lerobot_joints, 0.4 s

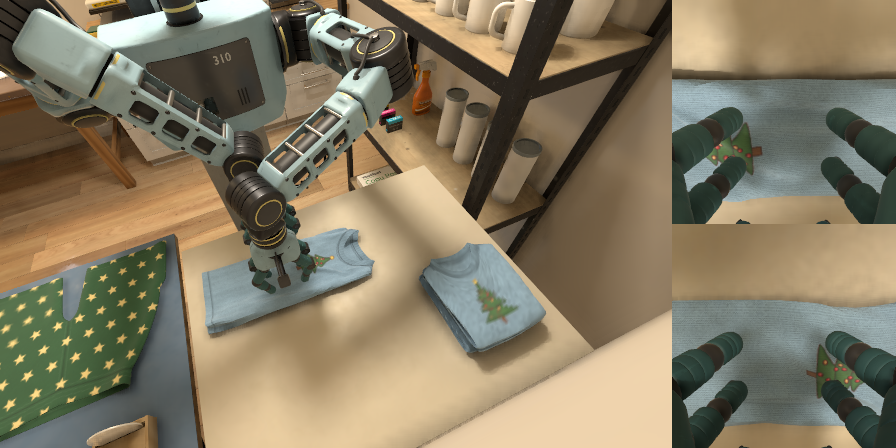R joints 135 -4 -136 113 -47 39 172, 350 -2 91, 0 0 -100, 11 99 0, 51, tips 18 -33 131, 19 34 131, -19 34 131, -19 -33 131. L joints 98 11 -107 87 -81 75 -22, 455 -13 91, 0 0 -100, -11 -99 0, 51, tips 19 34 131, 19 -33 131, -19 -34 131, -19 34 131. Torso joints 652. Base. Camera 797 -22 643, -58 22 -78, 43 90 -7
{"right_j1.pos": 134.8, "right_j2.pos": -4.3, "right_j3.pos": -136.1, "right_j4.pos": 113.2, "right_j5.pos": -46.8, "right_j6.pos": 38.7, "right_j7.pos": 172.1, "right_grip.pos": 45, "right_thumb_x.pos": 18.5, "right_thumb_y.pos": -33.3, "right_thumb_z.pos": 131.2, "right_index_x.pos": 18.6, "right_index_y.pos": 33.7, "right_index_z.pos": 130.7, "right_middle_x.pos": -18.6, "right_middle_y.pos": 33.6, "right_middle_z.pos": 130.9, "right_ring_x.pos": -18.6, "right_ring_y.pos": -33.5, "right_ring_z.pos": 131.3, "left_j1.pos": 97.5, "left_j2.pos": 11.0, "left_j3.pos": -107.1, "left_j4.pos": 86.9, "left_j5.pos": -81.5, "left_j6.pos": 75.0, "left_j7.pos": -22.4, "left_grip.pos": 46, "left_thumb_x.pos": 18.7, "left_thumb_y.pos": 33.8, "left_thumb_z.pos": 130.9, "left_index_x.pos": 18.6, "left_index_y.pos": -33.4, "left_index_z.pos": 130.6, "left_middle_x.pos": -18.6, "left_middle_y.pos": -33.9, "left_middle_z.pos": 130.6, "left_ring_x.pos": -18.6, "left_ring_y.pos": 33.8, "left_ring_z.pos": 130.9, "t1.pos": 651.9, "forward.pos": 0.0, "left.pos": 0.0, "turn_left.pos": 0.0}

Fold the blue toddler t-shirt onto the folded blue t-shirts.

{"right_j1.pos": 132.8, "right_j2.pos": -6.8, "right_j3.pos": -138.1, "right_j4.pos": 112.5, "right_j5.pos": -47.8, "right_j6.pos": 35.6, "right_j7.pos": 173.0, "right_grip.pos": 46, "right_thumb_x.pos": 18.5, "right_thumb_y.pos": -33.2, "right_thumb_z.pos": 131.2, "right_index_x.pos": 18.6, "right_index_y.pos": 34.0, "right_index_z.pos": 130.8, "right_middle_x.pos": -18.6, "right_middle_y.pos": 33.9, "right_middle_z.pos": 130.9, "right_ring_x.pos": -18.6, "right_ring_y.pos": -33.1, "right_ring_z.pos": 131.3, "left_j1.pos": 95.4, "left_j2.pos": 10.5, "left_j3.pos": -108.5, "left_j4.pos": 86.3, "left_j5.pos": -83.2, "left_j6.pos": 73.0, "left_j7.pos": -22.1, "left_grip.pos": 46, "left_thumb_x.pos": 18.7, "left_thumb_y.pos": 34.3, "left_thumb_z.pos": 130.6, "left_index_x.pos": 18.6, "left_index_y.pos": -33.7, "left_index_z.pos": 130.6, "left_middle_x.pos": -18.6, "left_middle_y.pos": -34.2, "left_middle_z.pos": 130.7, "left_ring_x.pos": -18.6, "left_ring_y.pos": 33.6, "left_ring_z.pos": 130.9, "t1.pos": 651.5, "forward.pos": 0.0, "left.pos": 0.0, "turn_left.pos": 0.0}
